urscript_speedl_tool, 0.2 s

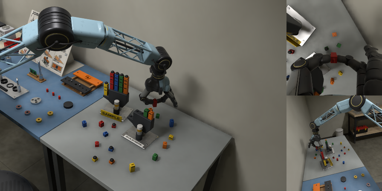R 125 907 1213, 2 98 18, 97 -6 23, 11, tips 0 -20 157, 30 98 175, 0 15 159, -30 99 175. Base. Camera 1022, 4 58 81, 100 -7 0

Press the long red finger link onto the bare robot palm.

speedl(in_tool([-0.052, -0.180, -0.118, 0.21, 0.05, -1.15]), a=5)
rq_move(255)
set_thumb([0.000, 0.000, 0.000])
set_index([0.000, -0.007, 0.003])
set_middle([0.000, 0.000, 0.000])
set_ring([0.000, -0.007, 0.003])
set_base([0.000, 0.000, 0.00])
